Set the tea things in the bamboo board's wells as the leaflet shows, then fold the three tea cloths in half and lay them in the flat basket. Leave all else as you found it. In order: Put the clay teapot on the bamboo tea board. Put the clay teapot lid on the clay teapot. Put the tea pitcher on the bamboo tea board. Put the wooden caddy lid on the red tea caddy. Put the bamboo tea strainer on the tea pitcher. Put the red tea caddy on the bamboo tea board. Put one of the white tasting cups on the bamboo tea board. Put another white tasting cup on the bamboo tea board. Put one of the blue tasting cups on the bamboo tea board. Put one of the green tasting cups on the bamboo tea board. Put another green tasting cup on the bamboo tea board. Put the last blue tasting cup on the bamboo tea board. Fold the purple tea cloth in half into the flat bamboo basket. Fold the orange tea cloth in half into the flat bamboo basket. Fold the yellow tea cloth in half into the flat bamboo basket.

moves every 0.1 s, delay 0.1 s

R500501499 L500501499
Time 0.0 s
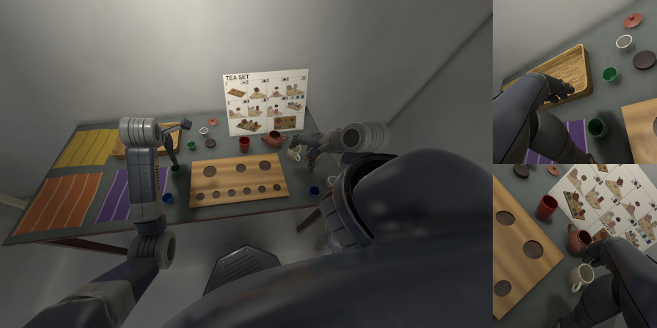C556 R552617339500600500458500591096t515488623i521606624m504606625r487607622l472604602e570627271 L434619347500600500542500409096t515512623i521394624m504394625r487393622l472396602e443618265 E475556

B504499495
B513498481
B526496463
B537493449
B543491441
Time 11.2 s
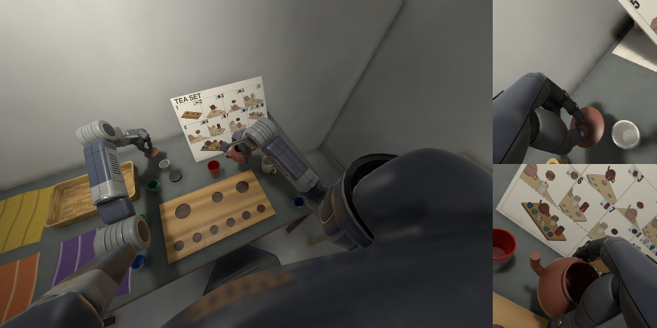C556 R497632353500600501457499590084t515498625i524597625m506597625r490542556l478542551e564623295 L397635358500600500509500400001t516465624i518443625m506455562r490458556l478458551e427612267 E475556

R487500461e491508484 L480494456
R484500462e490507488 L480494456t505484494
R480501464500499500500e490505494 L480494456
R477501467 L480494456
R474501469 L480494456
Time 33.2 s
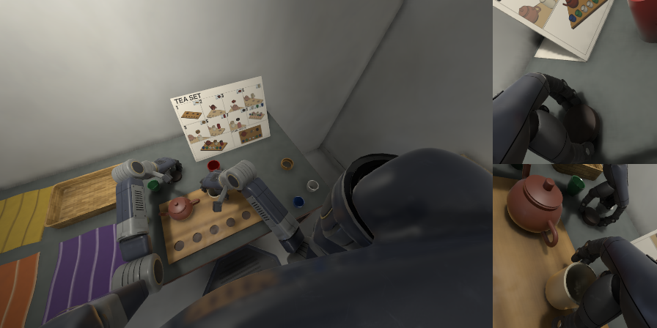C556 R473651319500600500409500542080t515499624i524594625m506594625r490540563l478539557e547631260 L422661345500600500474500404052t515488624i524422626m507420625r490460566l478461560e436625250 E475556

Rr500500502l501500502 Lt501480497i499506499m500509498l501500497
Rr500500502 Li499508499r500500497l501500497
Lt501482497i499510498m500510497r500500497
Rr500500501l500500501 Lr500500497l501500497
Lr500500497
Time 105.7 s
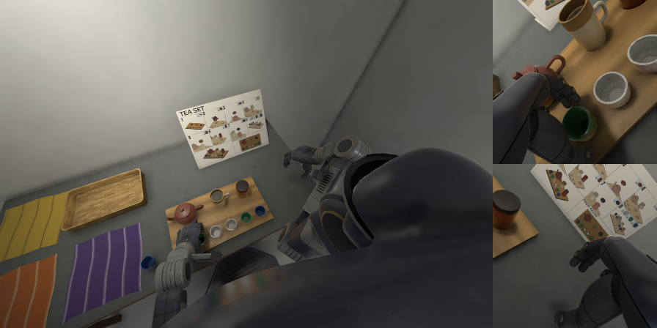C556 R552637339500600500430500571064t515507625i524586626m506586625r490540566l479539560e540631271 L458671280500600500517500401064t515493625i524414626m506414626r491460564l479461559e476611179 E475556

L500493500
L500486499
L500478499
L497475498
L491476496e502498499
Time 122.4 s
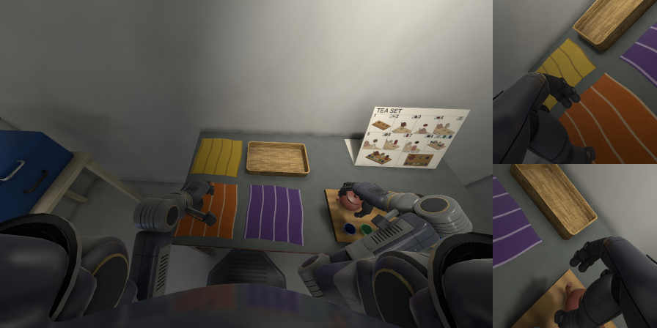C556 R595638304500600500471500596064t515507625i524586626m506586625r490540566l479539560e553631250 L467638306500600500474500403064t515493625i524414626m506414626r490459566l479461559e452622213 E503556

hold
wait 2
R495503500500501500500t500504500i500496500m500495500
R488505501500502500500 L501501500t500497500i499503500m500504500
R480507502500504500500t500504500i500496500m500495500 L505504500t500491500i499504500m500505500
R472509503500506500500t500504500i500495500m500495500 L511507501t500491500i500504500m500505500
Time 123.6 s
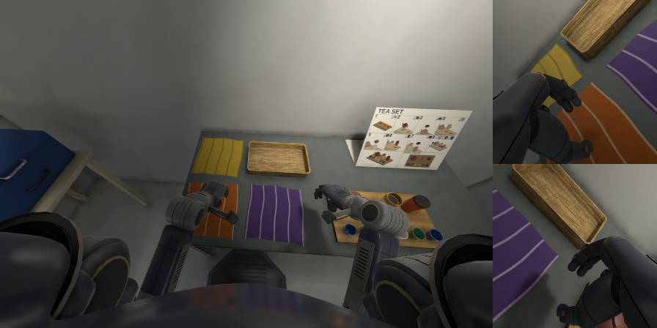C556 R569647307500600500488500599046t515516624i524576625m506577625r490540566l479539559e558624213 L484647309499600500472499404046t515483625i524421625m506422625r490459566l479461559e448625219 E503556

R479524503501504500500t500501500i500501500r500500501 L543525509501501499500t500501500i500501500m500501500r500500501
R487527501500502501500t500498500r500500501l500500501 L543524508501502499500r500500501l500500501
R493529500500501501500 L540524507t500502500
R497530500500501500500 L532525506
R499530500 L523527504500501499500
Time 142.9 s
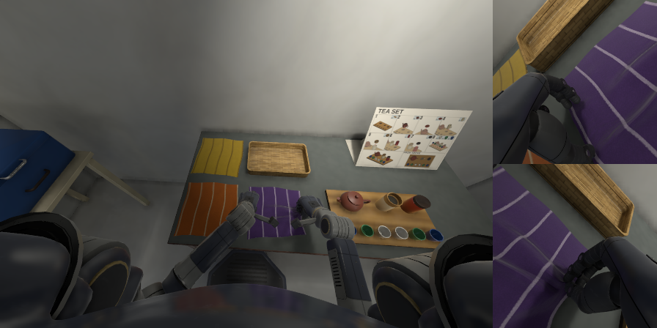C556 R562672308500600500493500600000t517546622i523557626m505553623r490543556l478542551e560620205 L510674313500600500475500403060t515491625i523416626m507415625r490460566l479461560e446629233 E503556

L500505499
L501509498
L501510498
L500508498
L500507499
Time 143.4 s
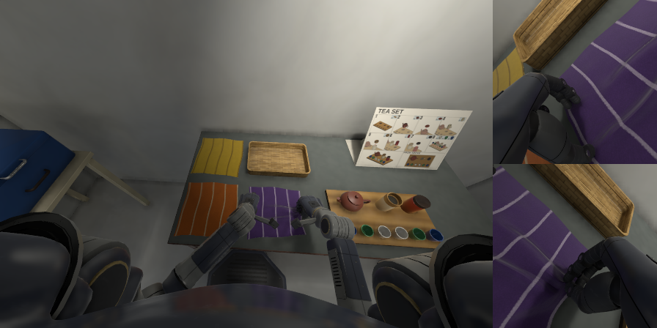C556 R562672308500600500493500600000t517546622i523557626m505553623r490543556l478542551e560620205 L510678312500600500475500403060t515491625i523416626m507415625r490460566l479461560e446629233 E503556

L500506500
L500504500
L499504500
hold
hold
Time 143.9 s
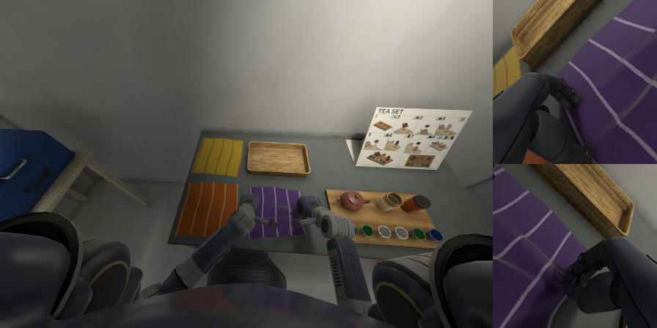C556 R562672308500600500493500600000t517546622i523557626m505553623r490543556l478542551e560620205 L510680313500600500475500403060t515491625i523416626m507415625r490460566l479461560e446629233 E503556

Lt500496500i500503500m500504501
Li500504500
Lt500495500m500505500
L500502499t500496500i500505500m499506500
L500502499500500500500t500496500i500505500
L500502499t500496500i500505500m500505500
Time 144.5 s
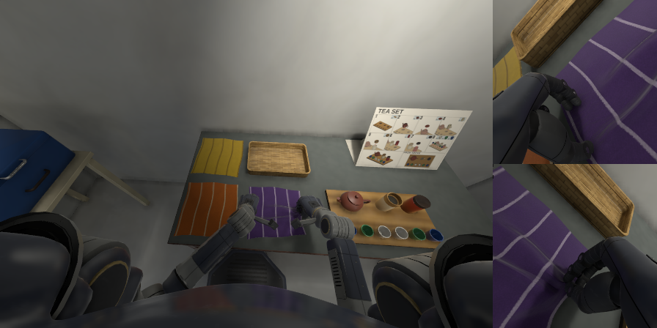C556 R562672308500600500493500600000t517546622i523557626m505553623r490543556l478542551e560620205 L510679313500600500475500403049t515485625i523422626m506420626r490460566l479461560e446629233 E503556

Lt500496500i500506500m500506500
Lt500496500i500506500
Lt500496500i500506500m500506500
Lt500495500i500506500m500506500
Li500507499m500507499
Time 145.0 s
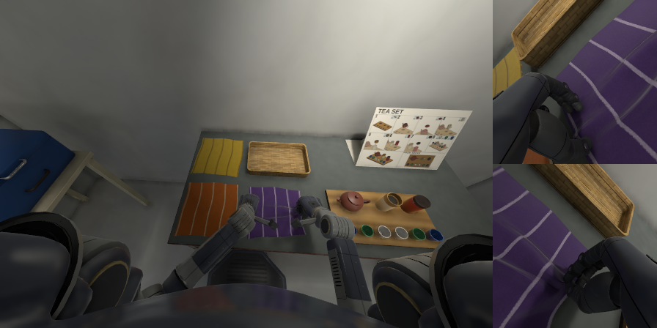C556 R562672308500600500493500600000t517546622i523557626m505553623r490543556l478542551e560620205 L510679313500600501475501403037t515480625i523431626m506423626r490460566l479461560e446629233 E503556

Lt500495500i500507500m500507499
Lt500495500i500506500m500507499
Lt500494500i500505500m500506500
Lt500494500i500506500m500505500
Lt500492500i500506500m500505500
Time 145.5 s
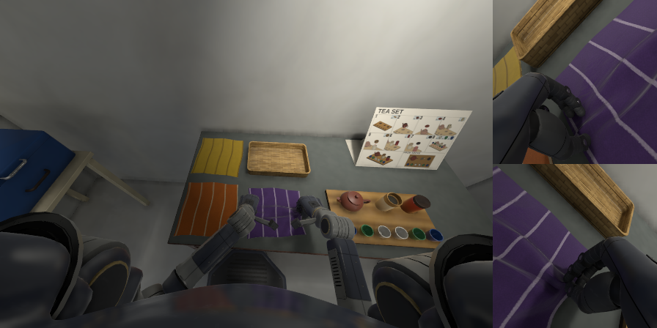C556 R562672308500600500493500600000t517546622i523557626m505553623r490543556l478542551e560620205 L510680312500600500475500403025t515476625i524440626m506432626r490460566l479461560e446629233 E503556

Lt500491499i500506500m500506500
Lt500496499i500507500m500506500
Li500507500m500506500
Li500508498m500506499
Lm500506499
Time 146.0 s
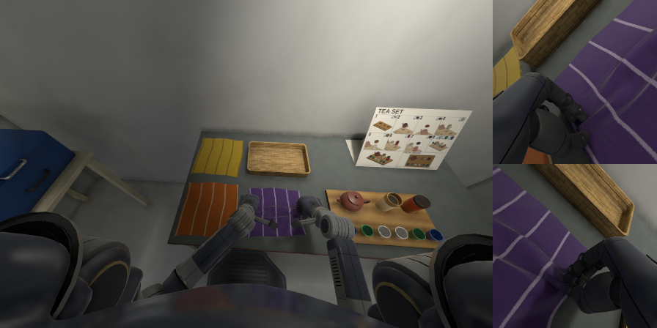C556 R562672308500600500493500600000t517546622i523557626m505553623r490543556l478542551e560620205 L510680312500600500475500403012t515472625i524450625m507440626r490460566l479461560e446629233 E503556

Lm500506500
Lm500505500
Lm500505500
Lm500506500
Lm500506500
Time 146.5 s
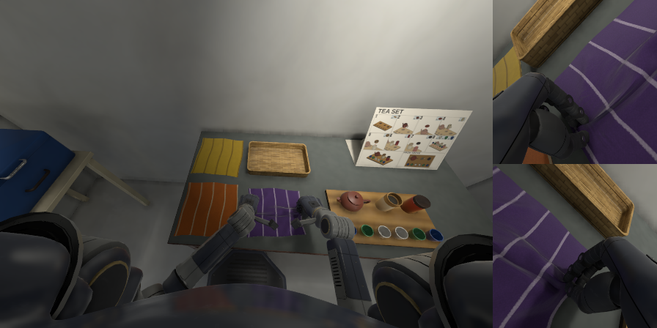C556 R562672308500600500493500600000t517546622i523557626m505553623r490543556l478542551e560620205 L510680312500600500475500403007t515472625i524453625m507448626r490460566l479461560e446629233 E503556

Lt500497500i500498501m500504500
Lt501492499i499501500m499502498r500500499l500500499
Lt501489498i499503499m499503497r500500497l500500497
Lt501490498m499504498l501500497
Lr500500497
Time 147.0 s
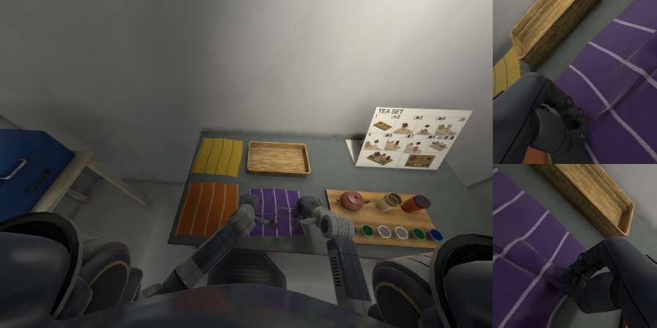C556 R562672308500600500493500600000t517546622i523557626m505553623r490543556l478542551e561620205 L510680312500600500475500403000t515467624i524453625m506452624r490460564l479461557e446629233 E503556

Lr500500497l501499498
Lt500492498i498504499l500500498
Lm500503499r500500497l500500498
Ll500500498
Lr500499498
Ll500499499
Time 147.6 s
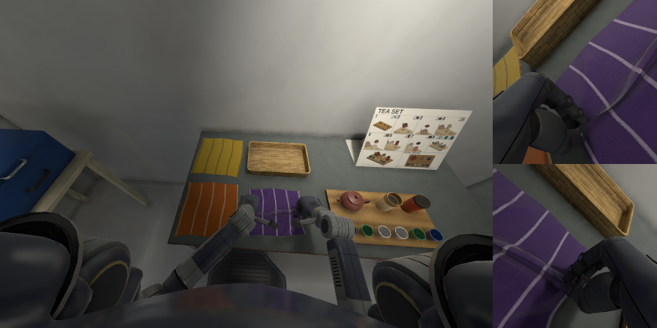C556 R562672308500600500493500600000t517546622i523557626m505553623r490543556l478542551e560620205 L510680312500600500475500403000t515466624i523453625m506453625r490460559l479460553e446629233 E503556

Lr500499499l500499499
R500504500 Lr500499499
R500507500 Ll500499499
R500509501 Lr499499499
R500510501 Lr499499499
R500510501
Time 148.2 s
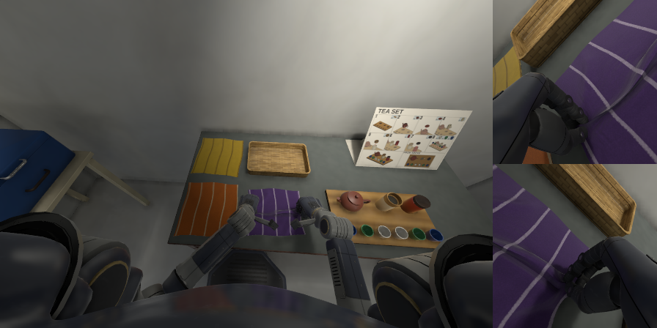C556 R562675309500600500493500600000t517546622i523557626m505553623r490543556l478542551e561620206 L510680312500600500475500403000t515466624i523453625m506453625r490459558l478459552e446629233 E503556

R500510501
R500507500t501513494i498491496m501497498r499500501l500500501
Rt499490502i500508500m501513502r500499502l501498503
Rt498468503i500522500m501529502r500499505l501497505
Rt498462503i500527500r500498508l500499504
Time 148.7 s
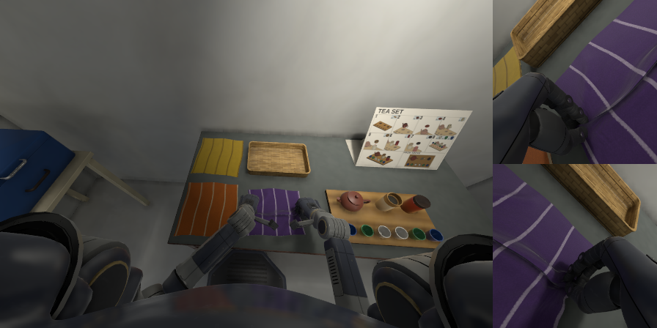C556 R562678309500600500493500600002t517543622i523560625m506559624r490542558l478540553e561620206 L510680312500600500475500403000t515466624i523453625m506453625r490458557l478459552e446629233 E503556

Rm500520500l500499503
Rm500511499r500499505
Rt500493499m500509500l501500502
Rm500504500l501500502
R499501500t500499500m500500501
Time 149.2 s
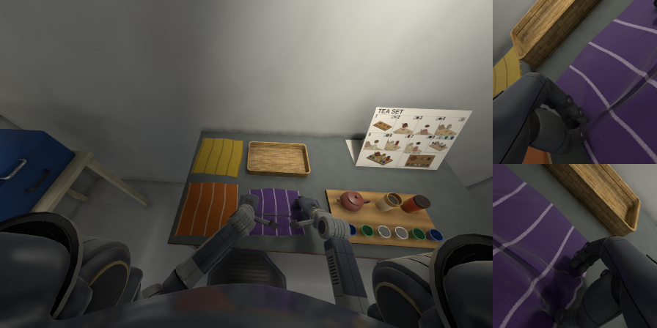C556 R562678309500600500493500600064t515508624i523585626m506587625r490540566l479539558e561620206 L510680312500600500475500403000t515466624i523453625m506453625r490458557l478459552e446629233 E503556

Rt500501500m500498500l500500502
hold
hold
hold
R500498500
R500494501501500500500
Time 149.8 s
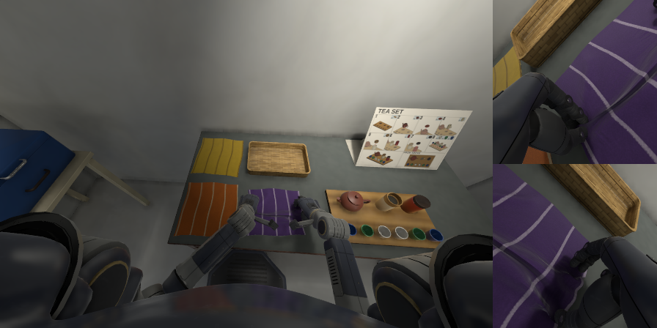C556 R562677309500600500493500600063t515508624i523585626m506586625r490540566l479539560e561620206 L510680312500600500475500403000t515466624i523453625m506453625r490458557l478459552e446629233 E503556

R499492501
R499492500
R499493500
R500495501
R500497501
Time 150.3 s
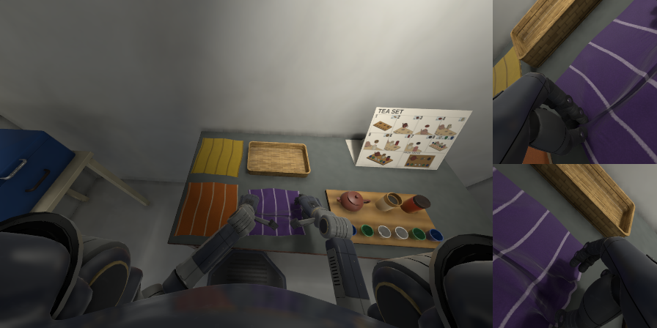C556 R561673309500600501493499600063t515508624i523585626m506586625r490540566l479539560e560620206 L510680312500600500475500403000t515466624i523453625m506453625r490458557l478459552e446629233 E503556

hold
hold
Rt500505500i500497499m500496500
Rt500513500i500489499m500488500
Ri500488500m500488500
Rt500506500i500492500m500492500
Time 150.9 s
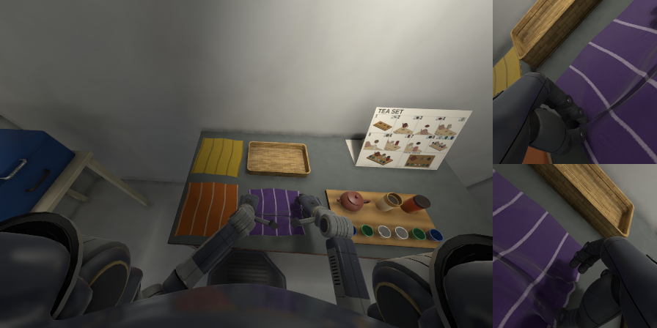C556 R561672309500600501493499600048t515516624i524578625m506578625r490540566l479539560e560620206 L510680312500600500475500403000t515466624i523453625m506453625r490458557l478459552e446629233 E503556

Rt501506499m500498499r500500499l500500499
Rt500500501i500498500m500498500r500500499l501500500
Rt500502500i500497500m500497500r499500500
Rt500504500i500498500m500498500r499500500
Rt501517496i499492498m500492498r500501498l500500498
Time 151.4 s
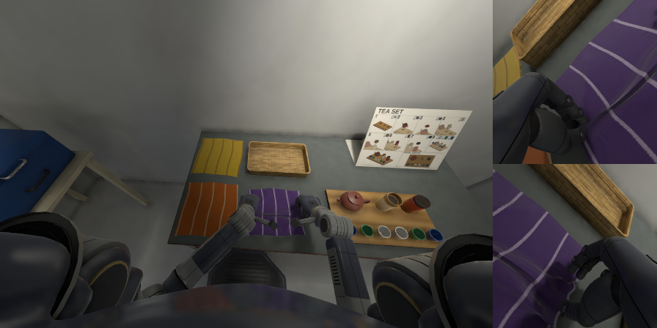C556 R561672309500600501493499600035t515521624i523571625m506572625r490540566l479539560e560620206 L510680312500600500475500403000t515466624i523453625m506453625r490458557l478459552e446629233 E503556

Rt500504499i500498500m500498500r501500500l500500499
Rt501511498i500494499m500494499r500500498l500500498
Rt499491502i501504501m500503501r500500501l500500501
Rm500503501
hold
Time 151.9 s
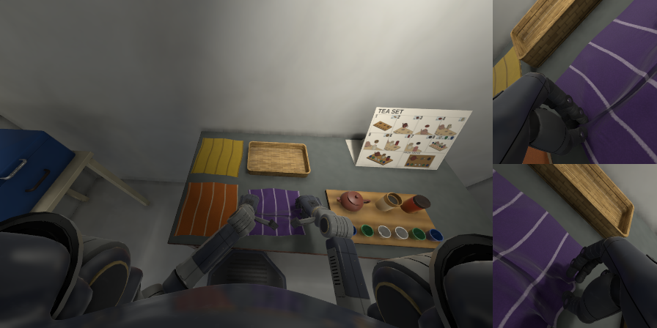C556 R561672309500600501493499600024t515529623i524568625m506568624r490540565l479539559e560620206 L510680312500600500475500403000t515466624i523453625m506453625r490458557l478459552e446629233 E503556

hold
R499505499
R499509499
R499511499
R499511500
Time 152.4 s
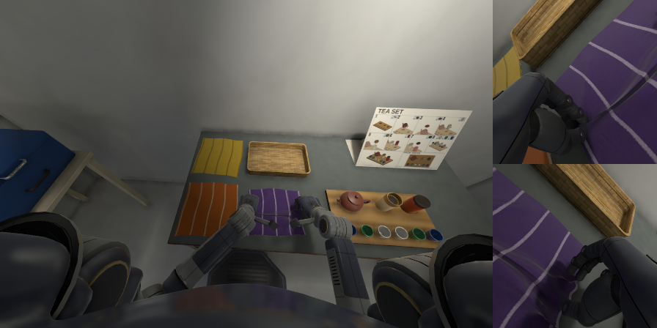C556 R561675309500600501493499600033t515523624i524571625m506570625r490540566l479539559e560620206 L510680312500600500475500403000t515466624i523453625m506453625r490458557l478459552e446629233 E503556

R499509500
R499508500
R500506500499500501500
R500505500
R500504499500500500500
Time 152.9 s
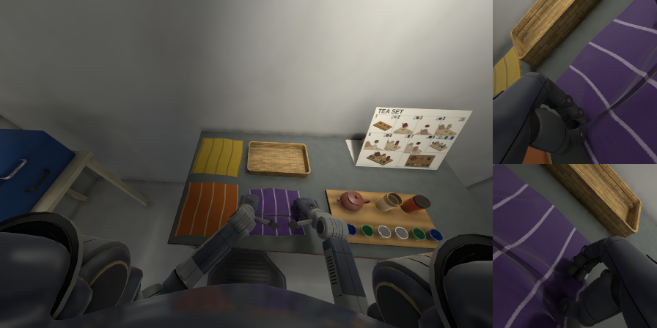C556 R561679309499600500493500600033t515523624i524571625m506570625r490540566l479539559e561621207 L510680312500600500475500403000t515466624i523453625m506453625r490458557l478459552e446629233 E503556

R500504499
hold
hold
hold
Rt500505500i500496500m500496500
hold
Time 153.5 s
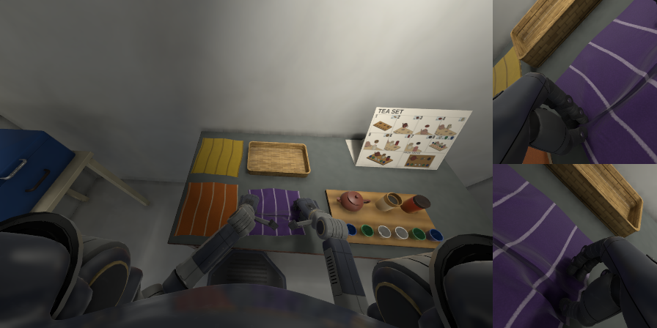C556 R561680309500600500493500600033t515523624i524570625m506570625r490540566l479539559e561621206 L510680312500600500475500403000t515466624i523453625m506453625r490458557l478459552e446629233 E503556

Rt500505500i500496500m500495500
Rt500505500i500496500m500495500
Rt500505500i500496500m500495500
Ri500496500m500495500
Rt500505500i500496500m500495500
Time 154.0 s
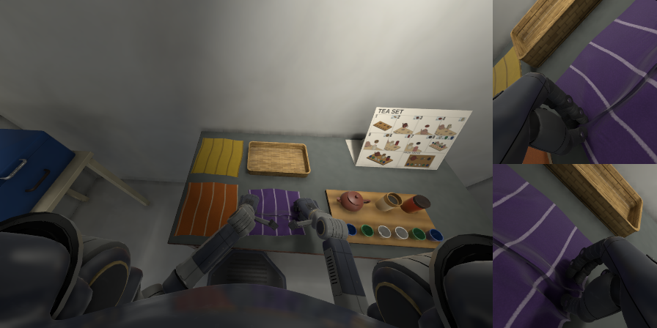C556 R561679309500600500493500600019t515530625i524564625m506564625r490540566l479539559e561621206 L510680312500600500475500403000t515466624i523453625m506453625r490458557l478459552e446629233 E503556

Rt500505500i500496500m500495500
Rt500505500i500496500m500495500
Rt500506500i500495500m500495500
Rt500506500i500495500m500495500
Rt500507499i500495500m500494499
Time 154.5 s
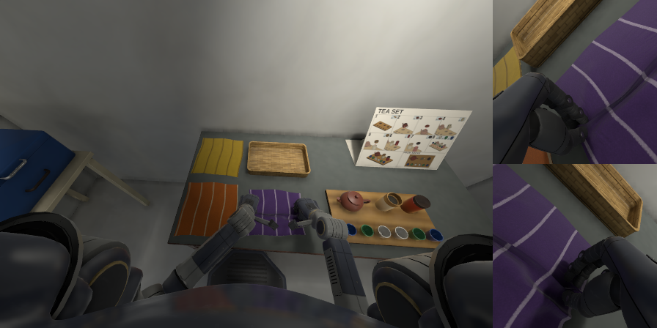C556 R561679309500600500493500600008t515535625i524558625m506558626r490540566l479539559e561621206 L510680312500600500475500403000t515466624i523453625m506453625r490458557l478459552e446629233 E503556

Rt501508499i500495500m500493499
R500503500t501503499i500494500m500493499
Ri499494499m500498499
Ri499493499
Rt501510498i499497499m500496498
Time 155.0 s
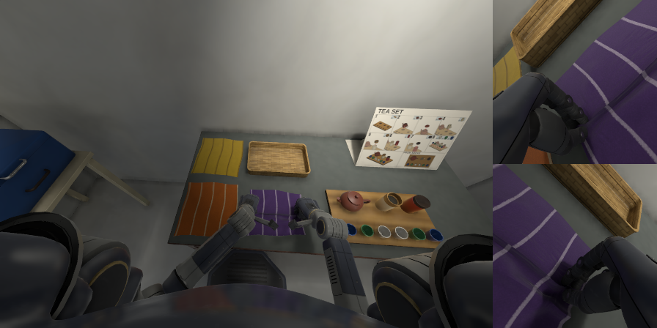C556 R561679309500600500493500600003t515535625i524552626m506554626r490540566l479539559e561621207 L510680312500600500475500403000t515466624i523453625m506453625r490458557l478459552e446629233 E503556

Rt501514497i498496498m500494498r500500497l501500497
hold
Rt501514496i499496498r500500497
R500504499t501514496m499493497r500500497l500500498
Rl500500498
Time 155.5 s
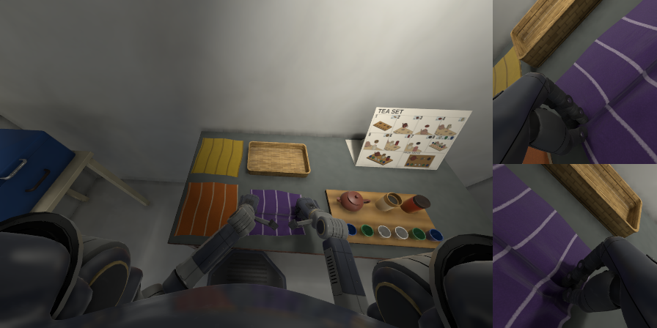C556 R561679309499600500493500600002t515536626i524550626m507554626r490540562l479539556e561621207 L510680313500600500475500403000t515466624i523453625m506453625r490458557l478459552e446629233 E503556

Rr500500497l500501498
Rr500501497l501501498
hold
Rt502520494i498493498m499491496l500501499 Lt501487496i498506497m499505497
Rt503527490i497490496m498488494r499501499l500501499 Lt502480493i497509496m499508495
R500502499t503529489i496489495m498487493r499501498l500501499 L500499500t502478492i497510496r500499499
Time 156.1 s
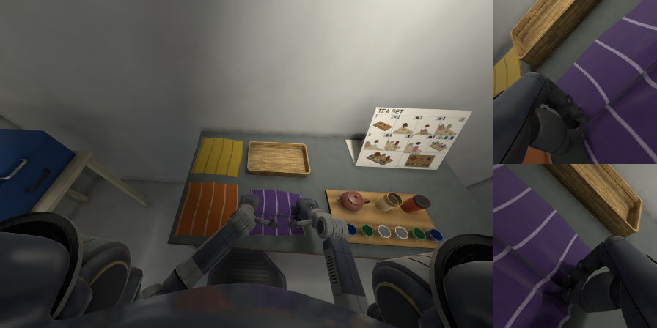C556 R561679309499600500493500600001t515536626i524550626m507554626r490541559l479540553e561621207 L510680312500600500475500403000t515466624i523453625m506453625r490458557l478459552e446629233 E503556

R500498499l500501498 L500496500m499508495l500500499
R500494500500499500500r500501498 L500493500
R500492500 L500491500t502478492m498509495l500499499
R500491500r500501499 L500491500
R500491500 L500491500r500500499
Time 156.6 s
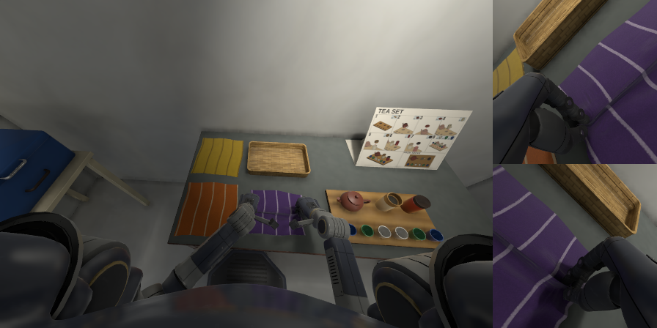C556 R561676309499600500492500600000t514538626i523553626m507553626r490542556l478542551e561620206 L510676313500600500475500403000t516465624i525454624m507454625r490457557l478458551e446629233 E503556

R500490500 L500490500
R500488501500499500500 L500489500m498509495
R501486501 L500486501
R501482502500499500500 L501482502
R501480503500499500500 L501480503
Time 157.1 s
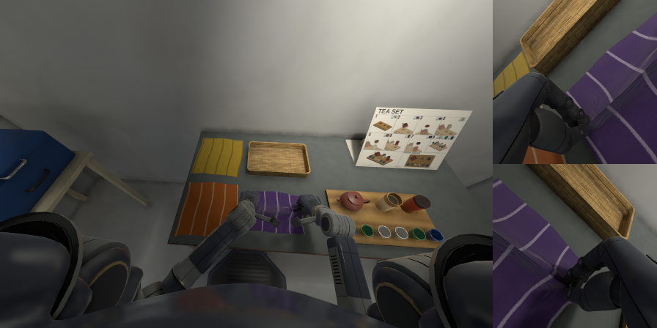C556 R561669309499600500491500600000t514538626i523553626m507553626r490543556l478542551e560621207 L510669313500600500475500403000t516465624i525454624m507454624r490457556l478458551e446630235 E503556

R501479504500498500500 L501480503
R501479503 L501479503
R502480503500499500500 L501479503
R502480503500499500500 L501479503
R501479503500498500500 L501480503
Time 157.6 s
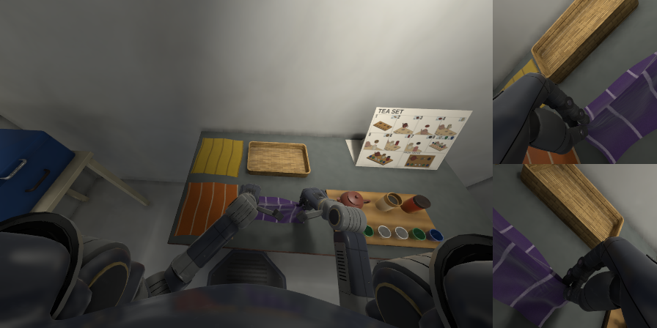C556 R562657311499600500489500599000t514538626i523553626m507553626r490543556l478542551e560623211 L511657315500600500475500403000t516465624i525454624m507454624r490457556l478458551e447631242 E503556

R501482503 L501482502
R501486502 L501486502
R500491501 L500492501
R500497500 L500497500
hold
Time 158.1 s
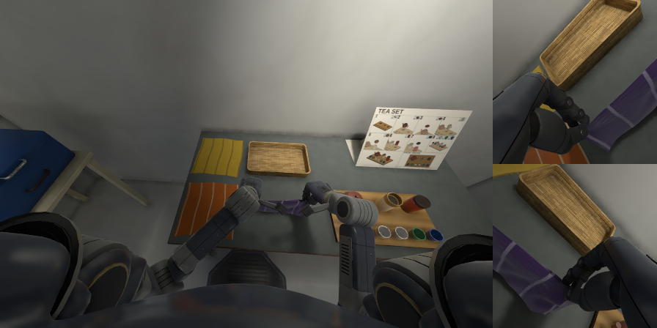C556 R562649312499600500487500599000t514538626i523553626m507553626r490543556l478542551e559625216 L511649316500600500475500403000t516465624i525454624m507454624r490457556l478458551e448631247 E503556

R500501499500499500500
hold
R500501500
hold
hold
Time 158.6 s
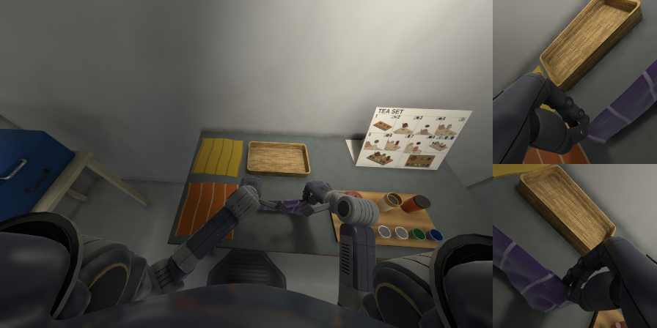C556 R562649313499600500486500599000t514538626i523553626m507553626r490543556l478542551e559625216 L511649316500600500475500403000t516465624i525454624m507454624r490457556l478458551e448631247 E503556

hold
hold
hold
hold
hold
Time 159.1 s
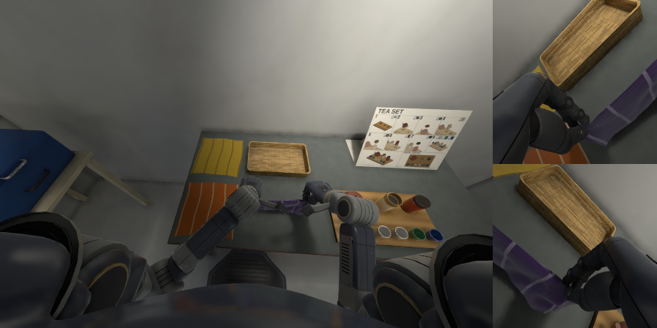C556 R562649313499600500486500599000t514538626i523553626m507553626r490543556l478542551e559625216 L511649316500600500475500403000t516465624i525454624m507454624r490457556l478458551e448631247 E503556

hold
hold
hold
hold
hold
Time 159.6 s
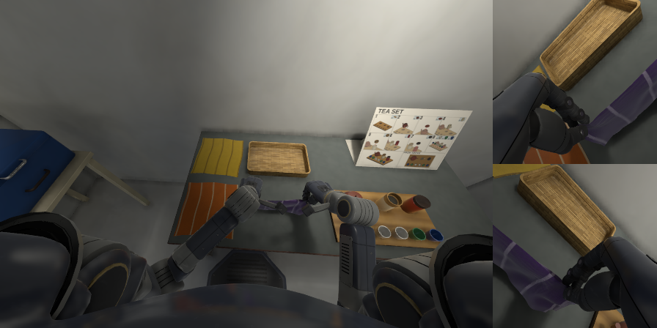C556 R562649313499600500486500599000t514538626i523553626m507553626r490543556l478542551e559625216 L511649316500600500475500403000t516465624i525454624m507454624r490457556l478458551e448631247 E503556

hold
hold
hold
hold
hold
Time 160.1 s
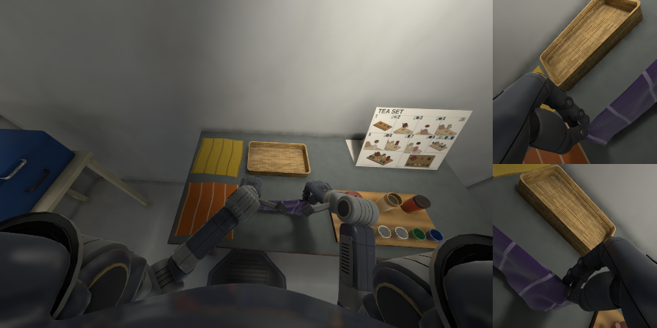C556 R562649313499600500486500599000t514538626i523553626m507553626r490543556l478542551e559625216 L511649316500600500475500403000t516465624i525454624m507454624r490457556l478458551e448631247 E503556

hold
hold
hold
R501501506 L501501506
R503501513 L502501513
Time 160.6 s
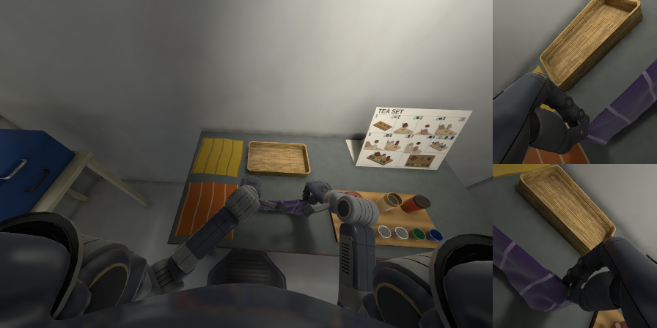C556 R562649313499600500486500599000t514538626i523553626m507553626r490543556l478542551e559626217 L512649316500600500475500403000t516465624i525454624m507454624r490457556l478458551e448631249 E503556

R505501522 L504501522
R506501528 L505502529
R506502532500501499500 L506502533
R507502534 L507501534
R507501534 L507501534
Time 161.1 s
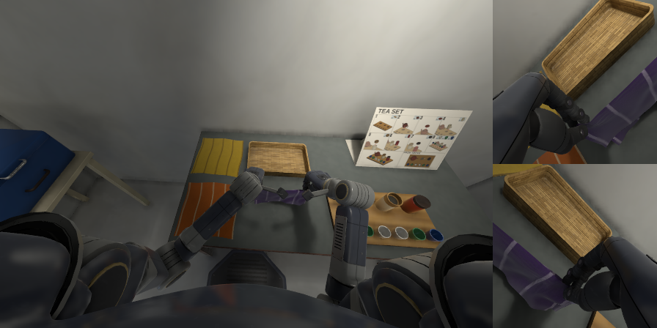C556 R565649327500600500487500599000t514538626i523553626m507553626r490543556l478542551e556631236 L514649330500600500475500403000t516465624i525454624m507454624r490457556l478458551e451630263 E503556

R507501534 L506501534
R506501533 L506502533
R506502532 L505502531
R504502528 L503502528
R503502523 L503502524
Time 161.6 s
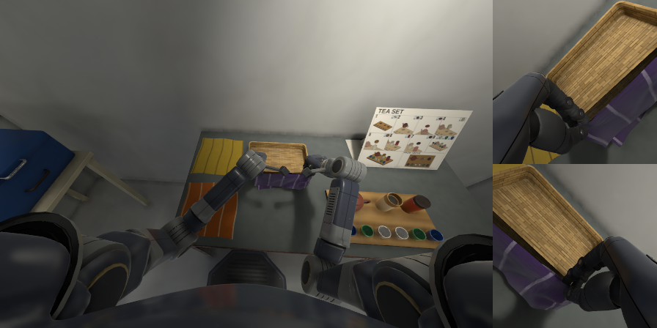C556 R569650345500600500487500599000t514538626i523553626m507553626r490543556l478542551e553630255 L518650349500600500475500403000t516465624i525454624m507454624r490457556l478458551e454625278 E503556

R502502521 L502502521
R502502521 L501502521
R502502522 L501503521e501492516
R501503522 L501503521
R501503521 L501503522
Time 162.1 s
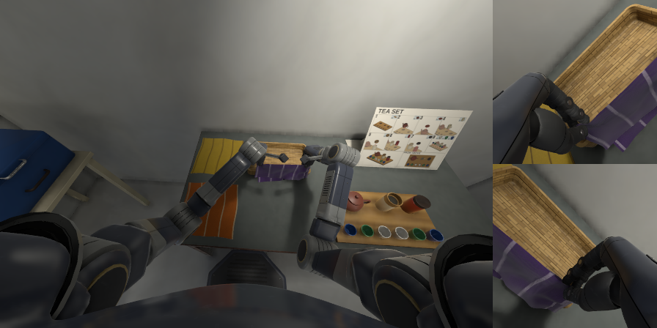C556 R570651358500600500487500599000t514538626i523553626m507553626r490543556l478542551e552628266 L519651361500600500475500403000t516465624i525454624m507454624r490457556l478458551e456621286 E503556

R502504520 L501504521
R502505520 L501505519
R501506519 L501506518
R500507516 L500507517
R501508514 L500508515
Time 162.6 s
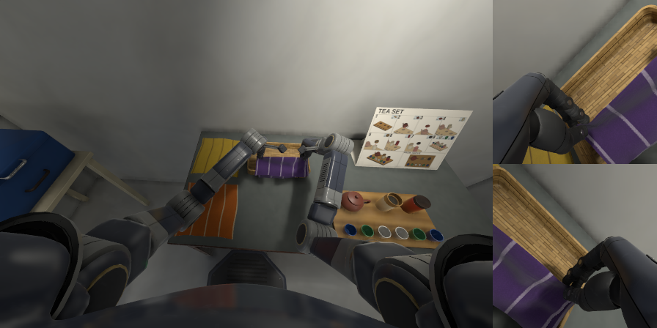C556 R570654369500600500487500599000t514538626i523553626m507553626r490543556l478542551e552624275 L520654372500600500475500403000t516465624i525454624m507454624r490457556l478458551e458617293 E503556

R501509513 L500509513
R501509512 L500510512
R501509513 L501510513
R501510513 L501510512
R500510512 L500509512
